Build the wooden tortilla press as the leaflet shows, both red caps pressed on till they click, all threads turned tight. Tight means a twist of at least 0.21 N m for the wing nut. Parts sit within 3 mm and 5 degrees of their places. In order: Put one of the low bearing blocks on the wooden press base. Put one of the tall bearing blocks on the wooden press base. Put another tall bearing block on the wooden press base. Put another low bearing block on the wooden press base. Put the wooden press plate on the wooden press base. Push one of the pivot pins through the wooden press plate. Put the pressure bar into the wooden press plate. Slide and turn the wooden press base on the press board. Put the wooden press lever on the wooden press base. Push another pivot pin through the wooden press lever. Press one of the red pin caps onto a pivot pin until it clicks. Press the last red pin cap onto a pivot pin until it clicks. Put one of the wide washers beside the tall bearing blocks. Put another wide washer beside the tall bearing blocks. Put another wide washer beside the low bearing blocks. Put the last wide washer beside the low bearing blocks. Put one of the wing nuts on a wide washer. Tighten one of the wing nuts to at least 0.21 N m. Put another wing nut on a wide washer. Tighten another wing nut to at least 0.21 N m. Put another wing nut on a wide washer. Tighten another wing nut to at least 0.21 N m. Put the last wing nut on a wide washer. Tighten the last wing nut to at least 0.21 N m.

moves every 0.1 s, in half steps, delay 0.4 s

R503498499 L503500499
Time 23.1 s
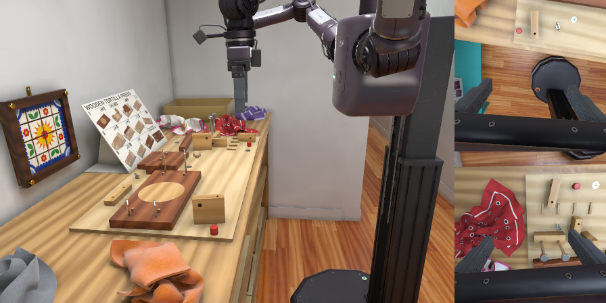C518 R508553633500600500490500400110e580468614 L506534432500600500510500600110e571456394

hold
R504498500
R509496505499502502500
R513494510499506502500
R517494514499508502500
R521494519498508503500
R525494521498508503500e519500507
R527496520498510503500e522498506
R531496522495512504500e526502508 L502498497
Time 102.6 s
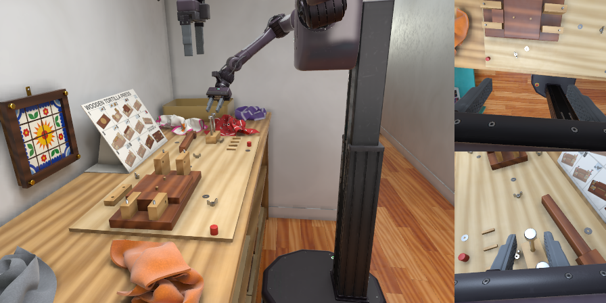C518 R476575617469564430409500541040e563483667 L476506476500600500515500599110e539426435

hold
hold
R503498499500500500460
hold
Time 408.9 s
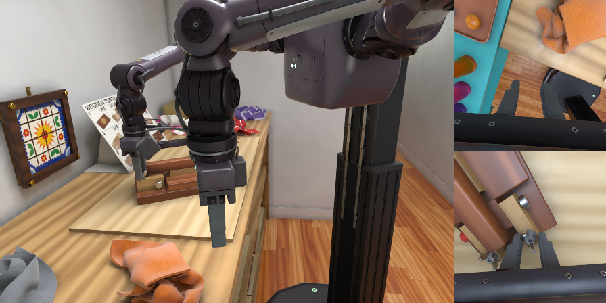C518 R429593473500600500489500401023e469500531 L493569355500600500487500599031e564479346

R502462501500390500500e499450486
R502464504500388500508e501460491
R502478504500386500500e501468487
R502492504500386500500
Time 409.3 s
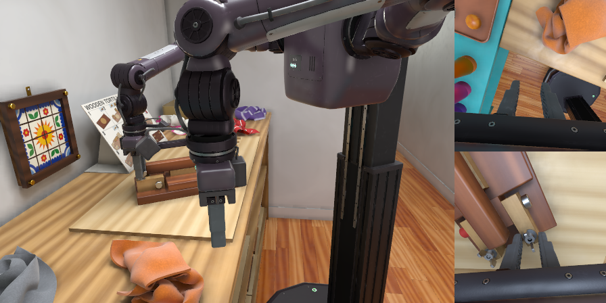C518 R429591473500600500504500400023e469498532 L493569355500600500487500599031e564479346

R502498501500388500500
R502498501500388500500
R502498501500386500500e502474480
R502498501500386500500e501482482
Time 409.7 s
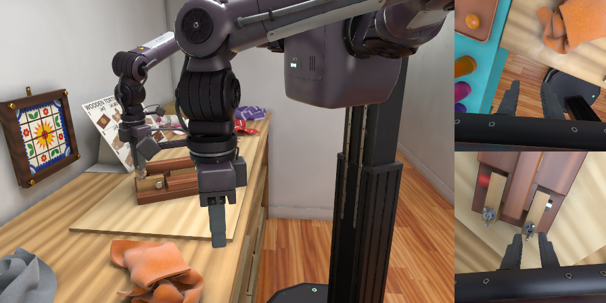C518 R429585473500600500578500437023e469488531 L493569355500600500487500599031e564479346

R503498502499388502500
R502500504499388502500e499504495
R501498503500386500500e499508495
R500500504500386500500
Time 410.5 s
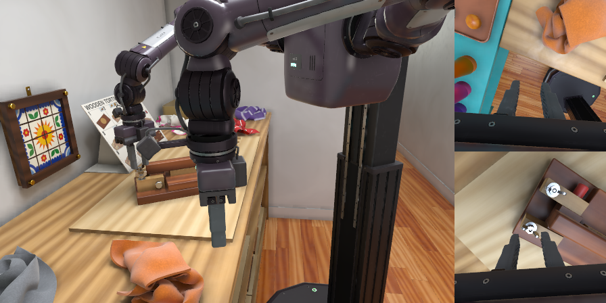C518 R429585473500600500551500586031e469482528 L493569355500600500487500599031e564479346

R502500504500388500500
R502500501500388500500e500502493
R502498501500386500500e499506495
R502498504500386500500e499506495
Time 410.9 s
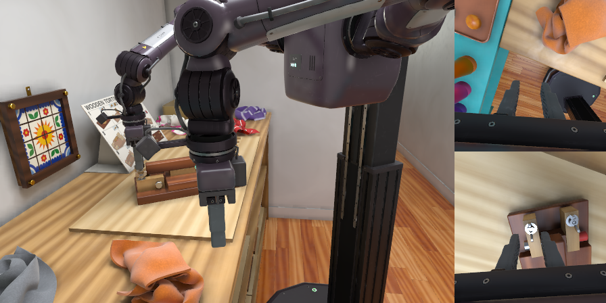C518 R429585473500600500468500595031e469481528 L493569355500600500487500599031e564479346

R501498503499388502500e499504495
R502498501500388500500e499506495
R503498502500386500500
R503500502500390500500
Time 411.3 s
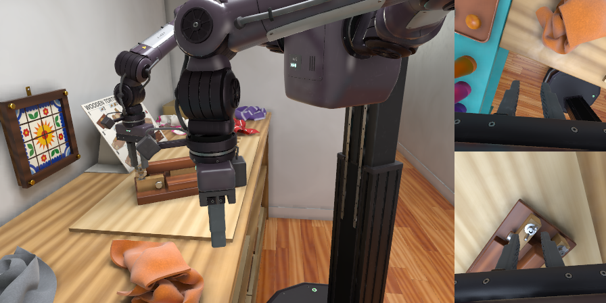C518 R429585473500600500407500537031e469482528 L493569355500600500487500599031e564479346

R501500503500406500500
R502506501500426500500
R502530501500460500500
R502550504500488500469
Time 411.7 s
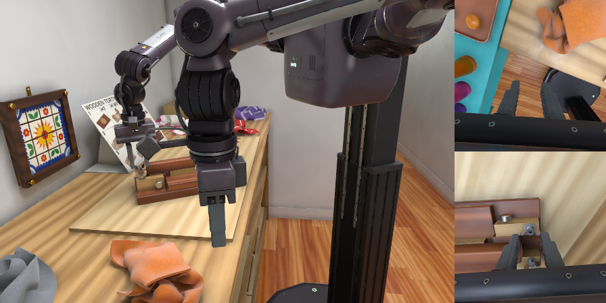C518 R429585473500600500411500454031e469481528 L493569355500600500487500599031e564479346

R502538504
R501512503
hold
hold
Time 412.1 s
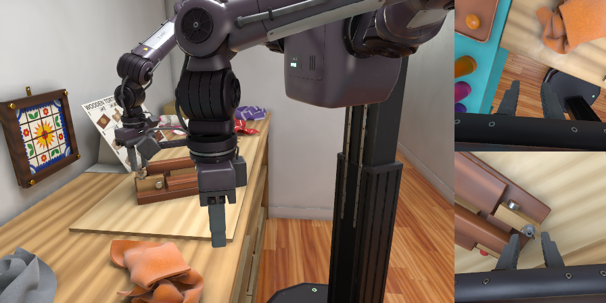C518 R429588473500600500448500415031e469480525 L493569355500600500487500599031e564479346

hold
hold
hold
R502498501500546500500
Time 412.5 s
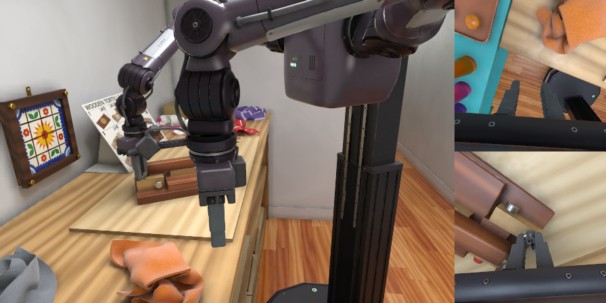C518 R429593473500600500448500414013e469482524 L493569355500600500487500599031e564479346

R502498501500592500500
R502498501500608500500
R502498501500610500500
R502498501499610502500
R502498501499610502500
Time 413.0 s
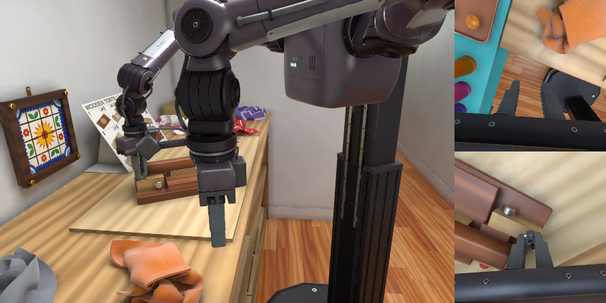C518 R429593473500600500429500429012e469483525 L493569355500600500487500599031e564479346

R503498502500610500500
R503498502500610500500
R503498502500608500500
R503498502500608500500
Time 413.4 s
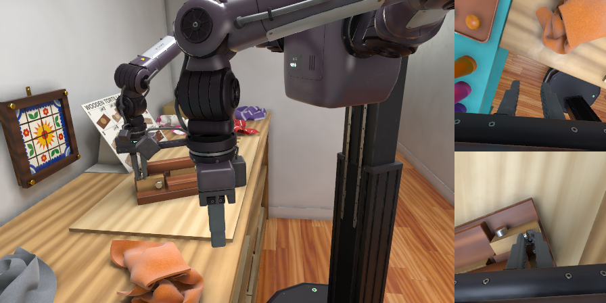C518 R429593473500600500400500505012e468490528 L493569355500600500487500599031e564479346

R503498502500610500500e500516496
R503498502500610500500e501504494
R503498502500610500500
R503498502500610500500e500506493
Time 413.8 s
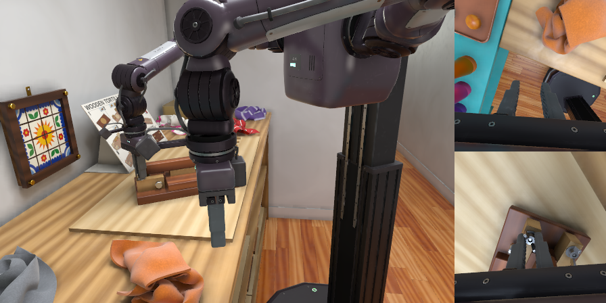C518 R429593473500600500436500577012e468495530 L493569355500600500487500599031e564479346

R504498500500610500500e501498491
R504498500500610500500e499500490
R504498500500610500500e499500490
R504498500500610500500e501502494
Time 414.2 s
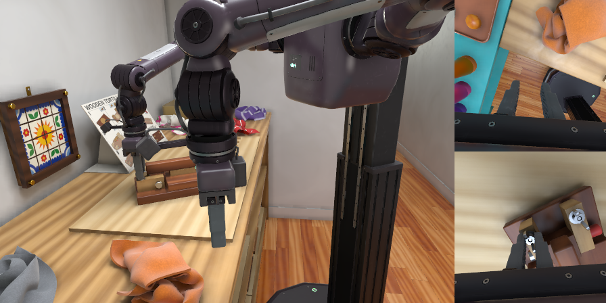C518 R429593473500600500514500599012e468498531 L493569355500600500487500599031e564479346

R503498499500610500500e501502491
R502498501500610500500e499504490
R502498501500610500500e501498491
R502498501500610500500
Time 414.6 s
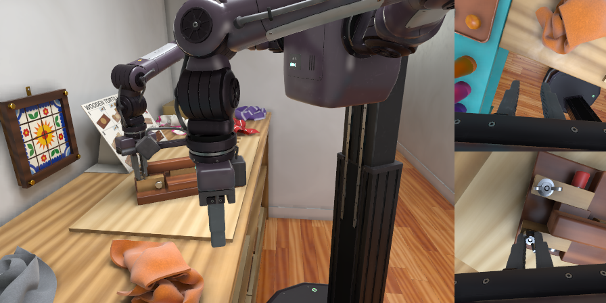C518 R429593474500600500577500564012e468497531 L493569355500600500487500599031e564479346

R502498501500610500500e501502494
R502498501500610500500
R502498501500610500500e499500490
R502498501500610500500
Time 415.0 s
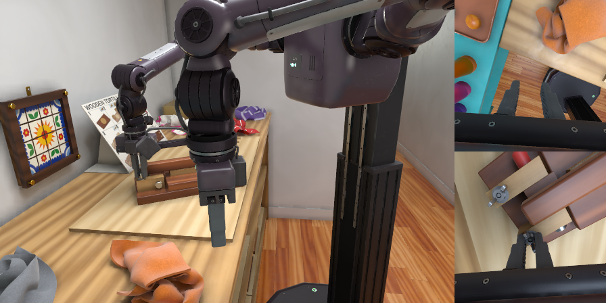C518 R429593474500600500599500486012e468497531 L493569355500600500487500599031e564479346

R502498501500610500500e502512497
R502498501500604500511
R502498501500564500500
R502498501500522500500
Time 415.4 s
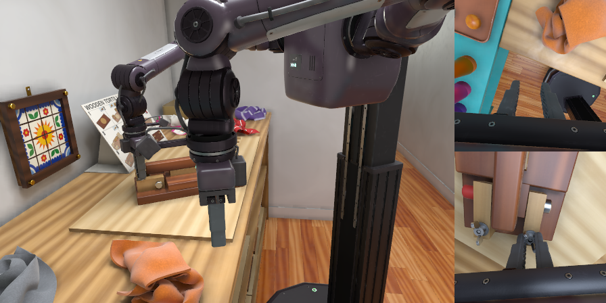C518 R429593474500600500556500417012e468498531 L493569355500600500487500599031e564479346

hold
R503496502500492500500
R503484502499452502500e495474493
R502468504499410502500e497450494
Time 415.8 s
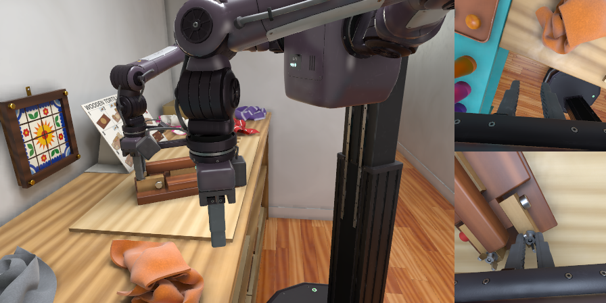C518 R429593473500600500490500401022e469501532 L493569355500600500487500599031e564479346

R502462504500390500500e499452490 Le492502502
R502466504500388500508e501462491
R502480504500388500500e501470487
R499488502500386500500
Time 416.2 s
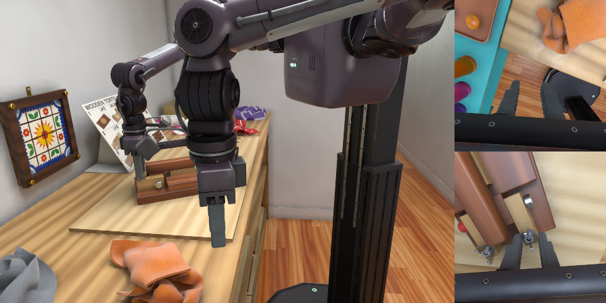C518 R429592473500600500505500400023e469498532 L493569355500600500487500599031e564479346

R502498501500386500500
R503500502502388501500
R503498502502388501500
R502498501500386500500
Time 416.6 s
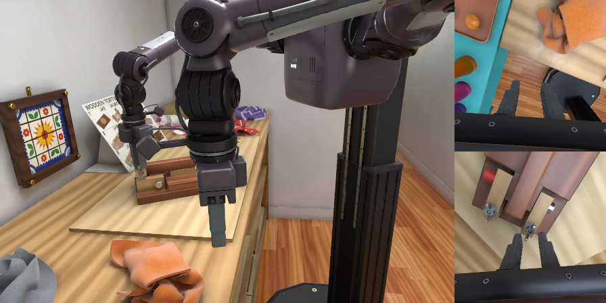C518 R429585473500600500578500437023e469489531 L493569355500600500487500599031e564480346

R502498501500386500500
R501498503500388500500e500498493
R502500504500388500500
R502500504500388500500e499506495
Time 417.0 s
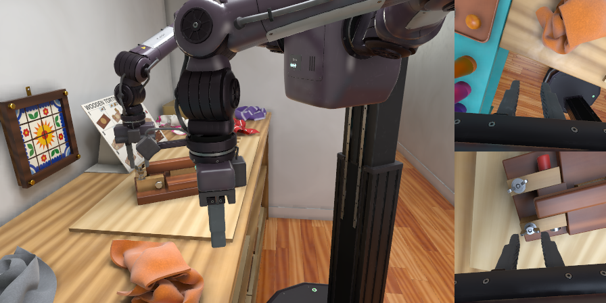C518 R429585473500600500596500528031e469484529 L493569355500600500487500599031e564480346

R502498501500386500500e499508495
R501498503500386500500e499506495
R501498503500386500500e500500493
R502500504500388500500e500500493
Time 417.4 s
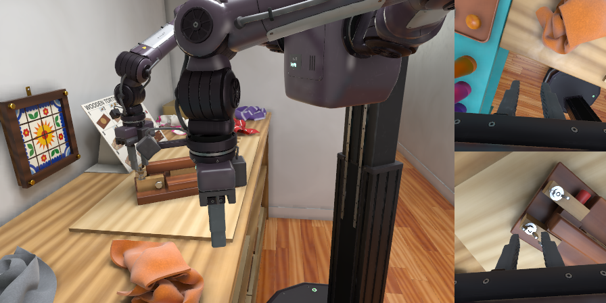C518 R429585473500600500551500586031e469482528 L493569355500600500487500599031e564479346

R503500502500388500500e500502493
R502498501498386499500e499506495
R502498501498386499500e499506495
R501498503500388500500e500502493
